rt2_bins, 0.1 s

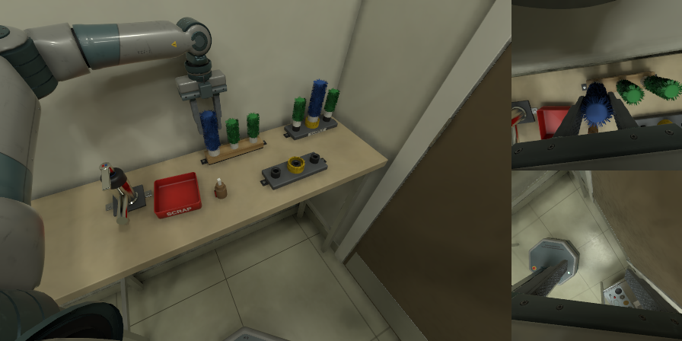R 335 -475 251, 0 0 -100, 0 -100 0, 128. L 663 317 141, 0 0 -100, 66 -75 0, 51. Base. Head 15 47. Camera 132 20 561, 66 18 -73, 26 -97 0

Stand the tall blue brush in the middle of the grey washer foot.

0 128 128 128 128 128 128 0 128 128 139 126 128 133 162 128 128 128 128 128
